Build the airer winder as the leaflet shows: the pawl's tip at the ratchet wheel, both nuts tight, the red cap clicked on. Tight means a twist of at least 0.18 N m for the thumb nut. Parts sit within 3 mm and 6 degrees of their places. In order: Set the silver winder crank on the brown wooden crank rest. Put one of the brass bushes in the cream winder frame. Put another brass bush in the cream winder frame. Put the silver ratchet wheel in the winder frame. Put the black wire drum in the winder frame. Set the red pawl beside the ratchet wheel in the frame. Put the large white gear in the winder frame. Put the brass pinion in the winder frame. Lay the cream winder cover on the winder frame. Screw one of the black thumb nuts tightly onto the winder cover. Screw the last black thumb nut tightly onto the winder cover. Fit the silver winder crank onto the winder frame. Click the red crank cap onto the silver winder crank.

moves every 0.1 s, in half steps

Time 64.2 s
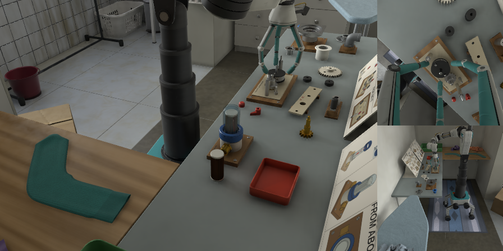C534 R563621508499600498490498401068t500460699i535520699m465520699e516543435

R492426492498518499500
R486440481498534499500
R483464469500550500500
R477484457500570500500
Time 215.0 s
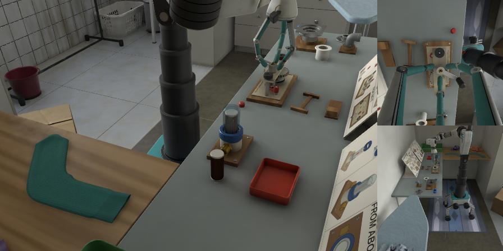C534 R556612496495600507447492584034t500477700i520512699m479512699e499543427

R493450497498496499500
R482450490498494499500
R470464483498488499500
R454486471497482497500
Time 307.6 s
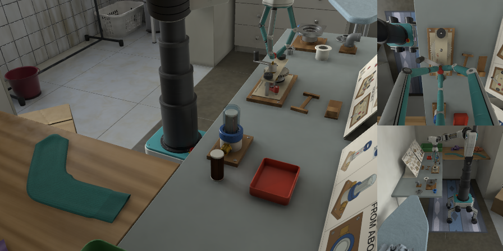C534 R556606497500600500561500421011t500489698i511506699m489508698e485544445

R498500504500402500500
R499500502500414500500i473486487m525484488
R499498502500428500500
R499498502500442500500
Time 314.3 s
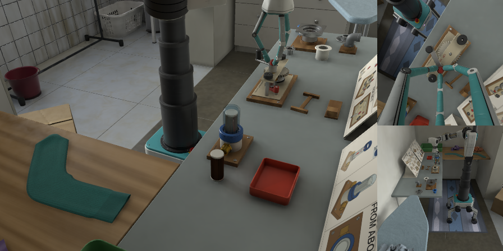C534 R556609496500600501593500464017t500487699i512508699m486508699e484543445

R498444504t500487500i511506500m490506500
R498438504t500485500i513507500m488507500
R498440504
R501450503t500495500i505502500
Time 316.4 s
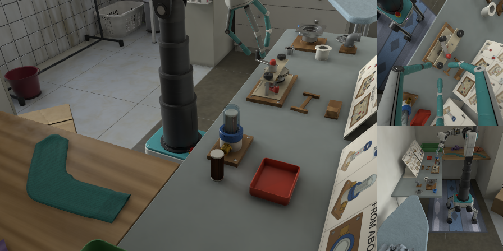C534 R542598487539592505586466462050t500469700i527516699m473515700e437527439

R434506467507500455500
R441506470505500459500
R449506476505500463500
R459504480505500467500
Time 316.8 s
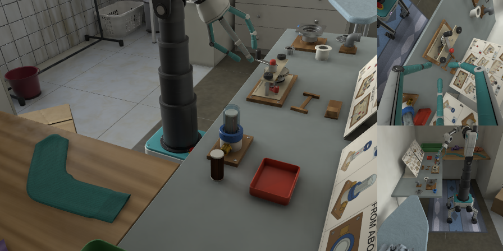C534 R533599482559580507576448461050t500469700i527516699m473515700e413508447

R465504485505500474500
R474502489502500479500
R482500492502500486500
R490500498
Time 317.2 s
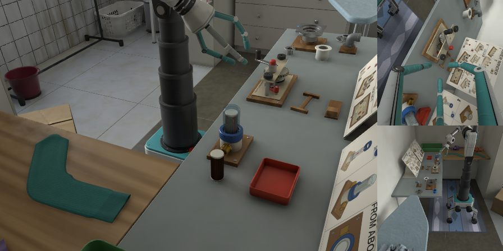C534 R529599479569572509568439460050t500469700i527516699m473515700e406499452

hold
hold
hold
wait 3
R502502510
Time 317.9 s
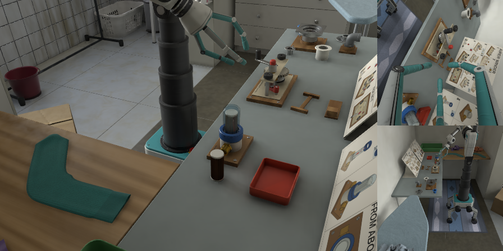C534 R528599478570571509568438459050t500469700i527516699m473515700e406498453

R503502512
hold
hold
hold
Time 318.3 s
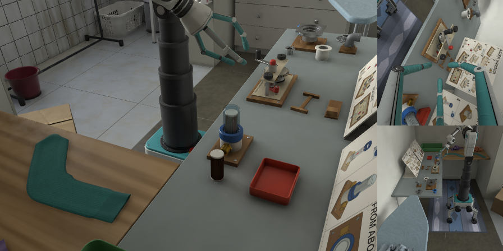C534 R529599479570571509568438459050t500469700i527516699m473515700e406499453

hold
hold
hold
hold
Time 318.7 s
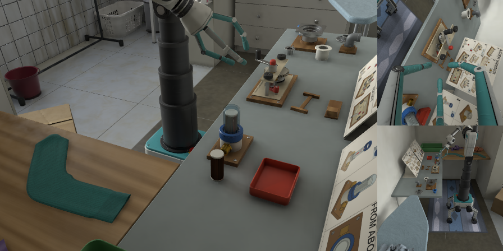C534 R529599479570571509568438459050t500469700i527516699m473515700e406499453

hold
hold
hold
hold
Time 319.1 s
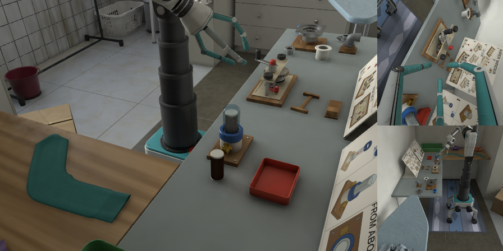C534 R529599479570571509568438459050t500469700i527516699m473515700e406499453

done
